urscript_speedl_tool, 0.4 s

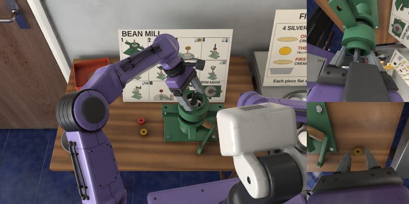R 284 937 445, 0 100 0, 99 0 14, 44. L 114 781 509, 48 82 -31, 54 0 84, 70. Base. Camera 979, -2 84 54, 100 3 0

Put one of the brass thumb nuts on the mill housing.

speedl(in_tool([0.002, 0.000, 0.055, 0.00, 0.00, 0.00]), a=5) # right
rq_move(136) # right
speedl(in_tool([0.000, 0.000, 0.000, 0.00, 0.00, 0.00]), a=5) # left
rq_move(91) # left
set_base([0.000, 0.000, 0.000])
